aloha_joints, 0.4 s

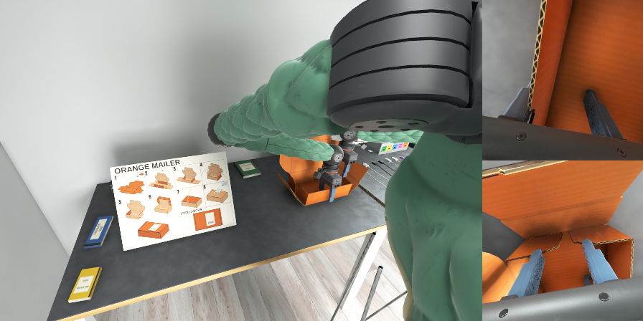R joints 63 22 -91 85 65 -78 -52, 761 13 86, 0 -1 -100, -88 -48 1, 52. L joints 57 35 -94 97 66 -72 3, 650 87 18, -10 -5 -99, 89 44 -11, 59. Torso joints 866. Base. Camera -222 378 700, 85 11 -51, 13 -99 1
[1.001, 0.604, -1.642, 1.690, 1.145, -1.250, 0.045, 0.54, 1.106, 0.389, -1.593, 1.491, 1.141, -1.356, -0.913, 0.47, 0.866, 0.000, 0.000, 0.000]

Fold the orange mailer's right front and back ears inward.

[0.992, 0.597, -1.639, 1.664, 1.175, -1.240, 0.009, 0.54, 1.081, 0.392, -1.590, 1.493, 1.113, -1.337, -0.846, 0.48, 0.864, 0.000, 0.000, 0.000]
